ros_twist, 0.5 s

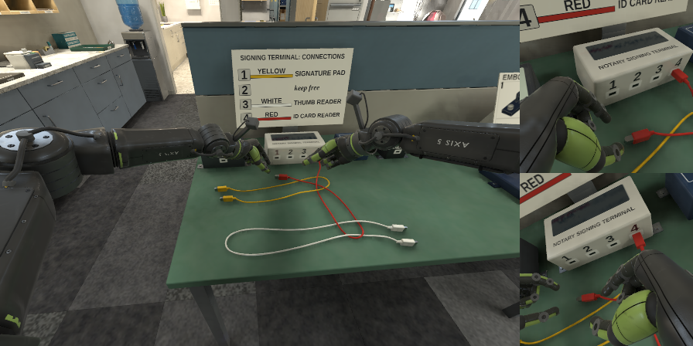R 606 -86 102, -5 81 -58, 88 -25 -41, 16, tips 15 25 124, 15 68 125, 7 44 74, -10 40 66, -21 39 59. L 635 34 55, 2 -61 -79, -100 -3 0, 16, tips 15 -25 125, 15 -69 126, 7 -44 74, -10 -40 66, -22 -39 60. Base. Head 5 39. Camera 108 8 451, 77 7 -63, 9 -100 0

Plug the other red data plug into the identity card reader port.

right_twist: {linear: {x: -0.031, y: 0.007, z: 0.021}, angular: {x: 0.23, y: 0.46, z: -0.21}}
right_gripper: {position: 0.016}
right_thumb: {thumb_x: 0.000, thumb_y: 0.000, thumb_z: 0.000}
right_index: {index_x: 0.000, index_y: 0.000, index_z: 0.000}
right_middle: {middle_x: 0.000, middle_y: 0.000, middle_z: 0.000}
right_ring: {ring_x: 0.000, ring_y: 0.000, ring_z: 0.000}
right_little: {little_x: 0.000, little_y: 0.000, little_z: 0.000}
left_twist: {linear: {x: 0.002, y: -0.058, z: -0.053}, angular: {x: 0.00, y: -0.01, z: 0.01}}
left_gripper: {position: 0.016}
left_thumb: {thumb_x: 0.000, thumb_y: 0.000, thumb_z: 0.000}
left_index: {index_x: 0.000, index_y: 0.000, index_z: 0.000}
left_middle: {middle_x: 0.000, middle_y: 0.000, middle_z: 0.000}
left_ring: {ring_x: 0.000, ring_y: 0.000, ring_z: 0.000}
left_little: {little_x: 0.000, little_y: 0.000, little_z: 0.000}
cmd_vel: {linear: {x: 0.000, y: 0.000}, angular: {z: 0.000}}
head: {pan: 0.00, tilt: 0.00}
